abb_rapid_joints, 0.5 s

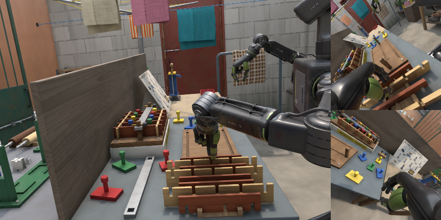R joints 98 109 -62 122 -82 85 -164, 301 -451 214, 0 0 -100, 100 0 0, 15, tips 15 32 124, 24 62 126, 6 62 126, -10 40 66, -22 39 60. L joints 76 73 -72 112 117 -65 -46, 396 233 78, 1 -7 -100, -18 98 -7, 15, tips 15 -31 125, 23 -61 125, 6 -62 125, -10 -40 66, -21 -39 59. Torso joints 280. Base. Camera 304 1047 436, 27 -93 -24, -96 -26 -9
T_ROB_R: MoveAbsJ [97.5,108.7,-62.2,122.4,-82.4,84.9,-164.3], vmax, fine, tool0;
T_ROB_R: g_MoveTo 15.1;
T_ROB_R: Set_thumb [15.2,31.8,124.3];
T_ROB_R: Set_index [23.6,62.1,125.6];
T_ROB_R: Set_middle [6.0,61.7,125.6];
T_ROB_R: Set_ring [-10.0,40.5,66.2];
T_ROB_R: Set_little [-21.6,39.4,59.5];
T_ROB_L: MoveAbsJ [75.8,73.1,-72.0,112.0,116.6,-65.2,-46.4], vmax, fine, tool0;
T_ROB_L: g_MoveTo 15.0;
T_ROB_L: Set_thumb [15.1,-31.5,124.5];
T_ROB_L: Set_index [23.4,-61.4,125.0];
T_ROB_L: Set_middle [5.8,-61.6,125.5];
T_ROB_L: Set_ring [-9.9,-40.1,66.0];
T_ROB_L: Set_little [-21.0,-39.2,59.4];
Set_torso [280.4];
Set_base [0.0,0.0,0.0];

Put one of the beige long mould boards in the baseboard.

T_ROB_R: g_MoveTo 15.2;
T_ROB_R: Set_thumb [15.1,31.7,124.4];
T_ROB_R: Set_index [23.7,62.3,125.7];
T_ROB_R: Set_ring [-10.1,40.8,66.3];
T_ROB_R: Set_little [-21.4,39.4,59.5];
T_ROB_L: MoveAbsJ [73.8,73.1,-72.8,111.9,115.6,-63.2,-47.8], vmax, fine, tool0;
T_ROB_L: g_MoveTo 15.1;
T_ROB_L: Set_thumb [15.2,-31.6,124.5];
T_ROB_L: Set_middle [5.8,-61.7,125.6];
T_ROB_L: Set_ring [-10.0,-40.4,65.6];
T_ROB_L: Set_little [-20.7,-39.2,59.2];
